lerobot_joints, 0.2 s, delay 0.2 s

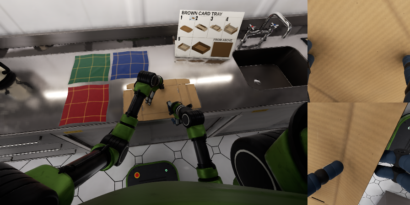R joints -3 -25 128 18 -52 161, 413 -166 12, 22 11 -97, -92 -30 -24, 40, tips 0 -29 129, 12 28 131, -12 28 130. L joints -31 21 85 12 -68 162, 562 -92 23, -1 0 -100, 67 -74 -1, 126, tips 0 75 146, 12 -74 147, -12 -74 147. Torso joints 685. Base. Camera 97 -11 773, 48 -7 -88, -15 -99 0
{"right_j1.pos": -2.8, "right_j2.pos": -24.8, "right_j3.pos": 128.0, "right_j4.pos": 17.7, "right_j5.pos": -51.9, "right_j6.pos": 160.7, "right_grip.pos": 31, "right_thumb_x.pos": 0.0, "right_thumb_y.pos": -28.8, "right_thumb_z.pos": 129.2, "right_index_x.pos": 11.5, "right_index_y.pos": 27.9, "right_index_z.pos": 130.6, "right_middle_x.pos": -11.5, "right_middle_y.pos": 27.7, "right_middle_z.pos": 130.2, "left_j1.pos": -30.9, "left_j2.pos": 20.5, "left_j3.pos": 85.4, "left_j4.pos": 11.9, "left_j5.pos": -68.0, "left_j6.pos": 162.2, "left_grip.pos": 100, "left_thumb_x.pos": 0.0, "left_thumb_y.pos": 75.5, "left_thumb_z.pos": 145.6, "left_index_x.pos": 11.5, "left_index_y.pos": -74.0, "left_index_z.pos": 146.7, "left_middle_x.pos": -11.5, "left_middle_y.pos": -74.0, "left_middle_z.pos": 146.6, "t1.pos": 685.4, "forward.pos": 0.0, "left.pos": 0.0, "turn_left.pos": 0.0}

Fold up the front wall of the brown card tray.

{"right_j1.pos": -2.8, "right_j2.pos": -24.8, "right_j3.pos": 128.0, "right_j4.pos": 17.7, "right_j5.pos": -52.0, "right_j6.pos": 160.7, "right_grip.pos": 31, "right_thumb_x.pos": 0.0, "right_thumb_y.pos": -29.0, "right_thumb_z.pos": 129.3, "right_index_x.pos": 11.5, "right_index_y.pos": 27.9, "right_index_z.pos": 130.3, "right_middle_x.pos": -11.5, "right_middle_y.pos": 28.4, "right_middle_z.pos": 130.0, "left_j1.pos": -30.9, "left_j2.pos": 20.4, "left_j3.pos": 84.3, "left_j4.pos": 12.0, "left_j5.pos": -66.8, "left_j6.pos": 162.0, "left_grip.pos": 100, "left_thumb_x.pos": 0.0, "left_thumb_y.pos": 75.4, "left_thumb_z.pos": 145.7, "left_index_x.pos": 11.5, "left_index_y.pos": -74.6, "left_index_z.pos": 146.9, "left_middle_x.pos": -11.5, "left_middle_y.pos": -73.7, "left_middle_z.pos": 146.8, "t1.pos": 685.4, "forward.pos": 0.0, "left.pos": 0.0, "turn_left.pos": 0.0}
